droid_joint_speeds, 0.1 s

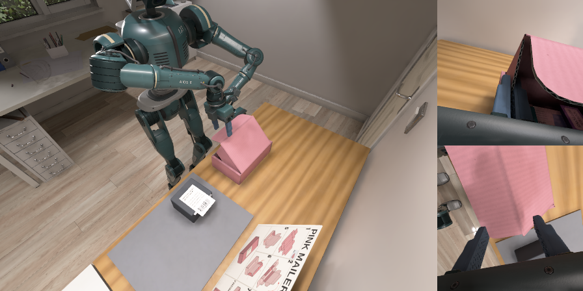R joints 113 24 -118 103 98 -64 -13, 470 -74 1039, 17 4 -98, 98 -6 17, 64. L joints 65 28 -123 106 -34 -95 123, 493 113 934, 100 1 -5, 1 -100 1, 2. Torso joints 467. Base. Camera 853 -514 1621, -44 48 -76, 74 67 -1

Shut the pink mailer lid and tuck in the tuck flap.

[-0.20, -0.54, -0.15, -0.30, -0.02, 0.19, 0.19, 0.42, 0.02, 0.01, 0.01, 0.04, 0.01, 0.00, -0.02, 0.84, -0.012, 0.000, 0.000, 0.00]
